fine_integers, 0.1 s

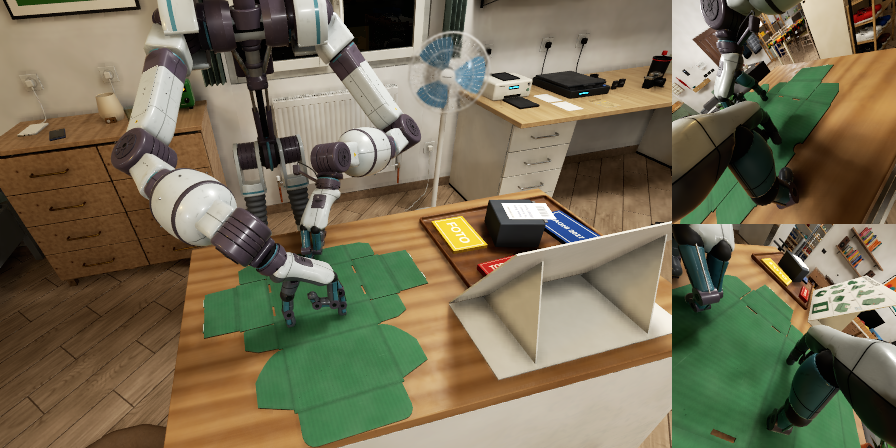R 808 25 22, 16 0 -99, 1 100 0, 62, tips 19 1 153, 20 114 155, 9 54 89. L 585 66 8, 8 -4 -100, -90 44 -9, 28, tips 24 -25 134, 25 -91 135, 9 -54 93. Base. Camera 1359 -29 640, -80 16 -57, 23 97 -5
80850,2490,2180,177,29807,36,6227,1914,115,15298,1985,11353,15459,871,5412,8947,58543,6562,828,-16407,26259,-1233,2788,2439,-2467,13364,2477,-9142,13504,852,-5447,9305,0,0,0

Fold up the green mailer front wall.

80966,2250,360,181,29889,-6,6423,2113,77,15314,2090,11499,15467,871,5410,9073,58855,6564,751,-16409,26270,-1223,2843,2459,-2436,13347,2464,-9136,13480,853,-5452,9336,-1,18,1
